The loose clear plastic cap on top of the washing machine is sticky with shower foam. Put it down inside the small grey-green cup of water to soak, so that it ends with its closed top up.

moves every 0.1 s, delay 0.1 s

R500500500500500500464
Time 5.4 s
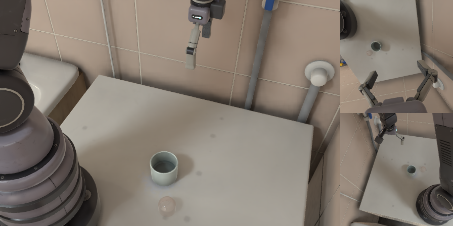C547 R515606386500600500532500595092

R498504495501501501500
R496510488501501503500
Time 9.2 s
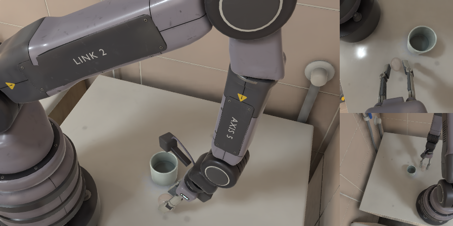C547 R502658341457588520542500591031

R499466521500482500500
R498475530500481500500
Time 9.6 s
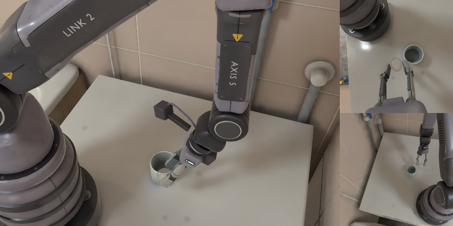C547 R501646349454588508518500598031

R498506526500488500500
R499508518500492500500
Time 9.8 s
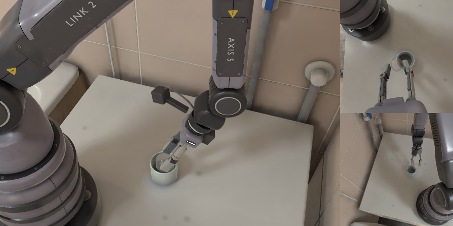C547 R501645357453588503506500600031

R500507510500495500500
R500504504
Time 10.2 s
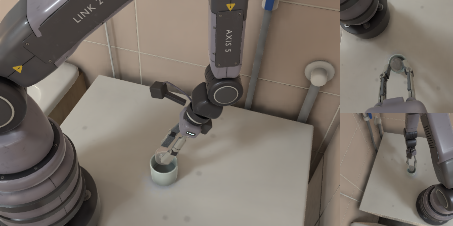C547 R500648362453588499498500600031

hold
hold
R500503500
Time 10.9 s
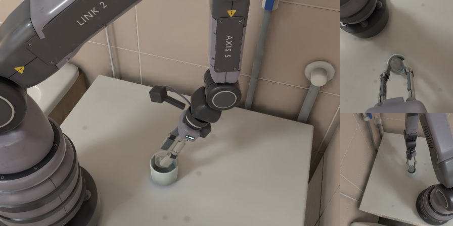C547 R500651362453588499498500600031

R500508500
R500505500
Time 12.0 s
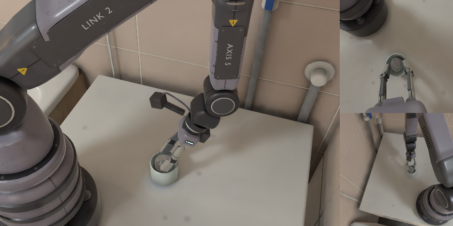C547 R500654362453588499498500600032

hold
R500500500500500500504
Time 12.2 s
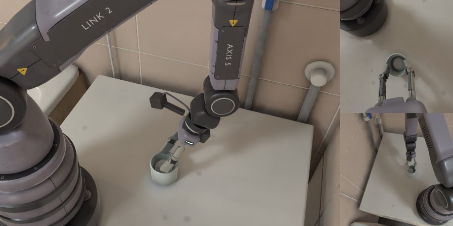C547 R500654362453588499498500600035

hold
R500497500500500500518
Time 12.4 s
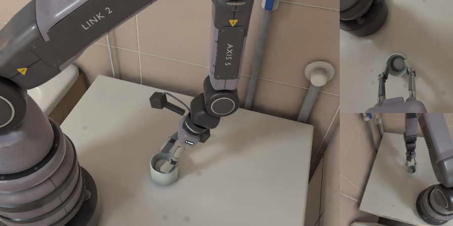C547 R500654362453588499498500600039

R500491500
R500481500500500500540
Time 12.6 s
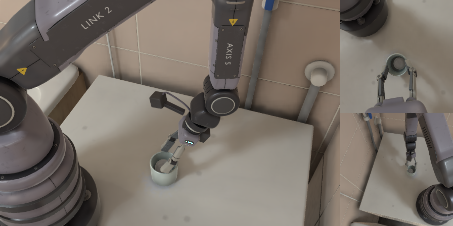C547 R500653362453588499498500600046

R500472500500500500540
R500465500500500500535
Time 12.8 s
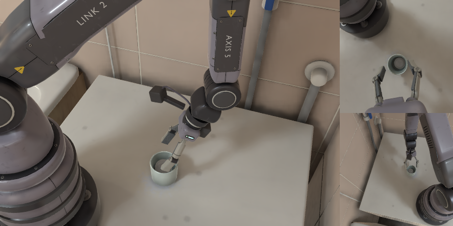C547 R500649362453588499498500600062

R500461500
R500465500
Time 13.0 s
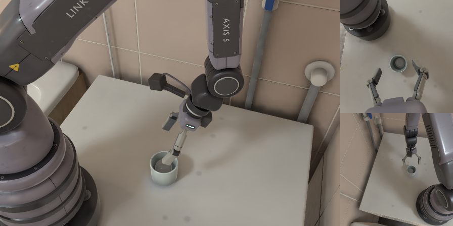C547 R500641362453588499498500600079

R500472500
R500483500
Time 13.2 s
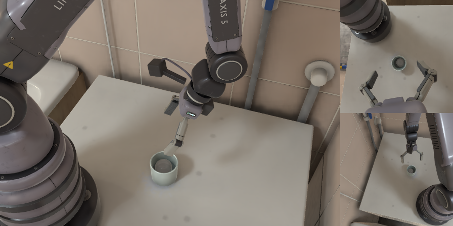C547 R500634362454589499498500600092

R500492500
hold
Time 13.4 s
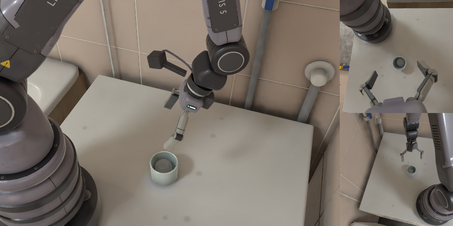C547 R500631362453588499498500600092

hold
hold
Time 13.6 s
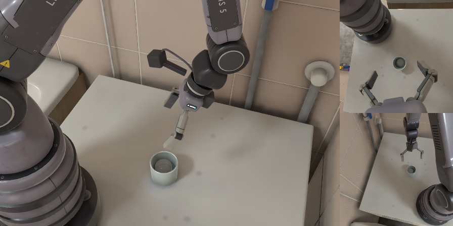C547 R500630362453588499498500600092

hold
hold
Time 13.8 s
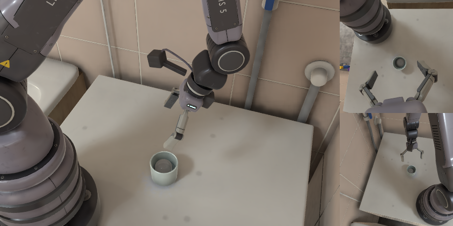C547 R500630362453588499498500600092

hold
hold
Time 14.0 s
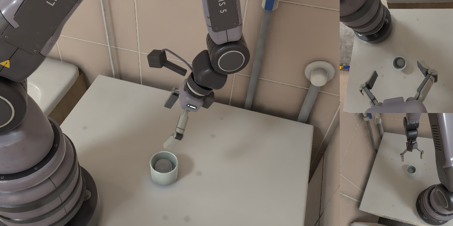C547 R500630362453588499498500600092

hold
hold
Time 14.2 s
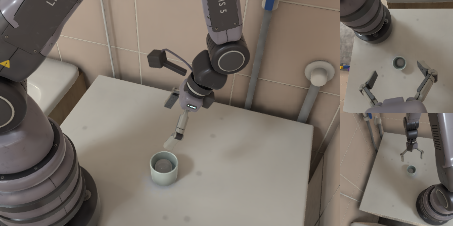C547 R500630362453588499498500600092

done
